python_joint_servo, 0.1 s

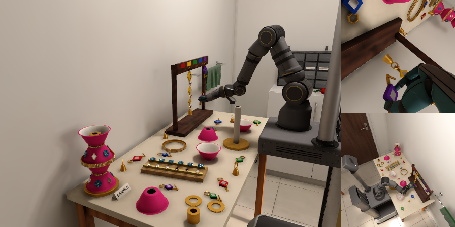R joints 10 23 -14 131 -42 -56 -67, 540 -106 162, 87 -44 -23, 41 90 -15, 14, tips 13 20 105, 13 56 106, 5 38 54. Torso joints 525. Base. Camera 18 1214 537, 46 -83 -31, -88 -47 -3
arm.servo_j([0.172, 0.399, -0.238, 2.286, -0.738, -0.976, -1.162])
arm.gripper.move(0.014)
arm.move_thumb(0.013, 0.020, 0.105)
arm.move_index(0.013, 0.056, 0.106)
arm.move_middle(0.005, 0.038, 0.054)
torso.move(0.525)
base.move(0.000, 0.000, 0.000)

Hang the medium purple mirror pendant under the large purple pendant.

arm.servo_j([0.322, 0.520, -0.372, 2.067, -1.103, -1.216, -1.273])
arm.gripper.move(0.000)
arm.move_thumb(0.013, 0.025, 0.104)
arm.move_index(0.014, 0.051, 0.104)
